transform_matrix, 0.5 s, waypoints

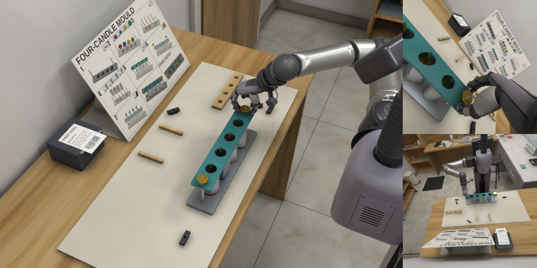R 438 -220 120, -2 -1 -100, 100 -1 -2, 30, tips 13 18 104, 20 60 105, 6 61 106, -9 36 47. Base. Camera 123 739 1063, 30 -63 -72, -90 -43 0
matrix: 0.005 1.000 -0.016 0.438 1.000 -0.005 -0.008 -0.220 -0.008 -0.016 -1.000 0.120; gripper: 0.030; thumb: 0.013 0.018 0.104; index: 0.020 0.060 0.105; middle: 0.006 0.061 0.106; ring: -0.009 0.036 0.047
base: 0.000 0.000 0.000

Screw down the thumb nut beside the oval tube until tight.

matrix: -0.931 0.364 -0.005 0.438 0.364 0.931 -0.003 -0.222 0.004 -0.005 -1.000 0.121; gripper: 0.032; thumb: 0.013 0.016 0.104; middle: 0.006 0.062 0.106; ring: -0.009 0.035 0.051
base: 0.000 0.000 -0.001
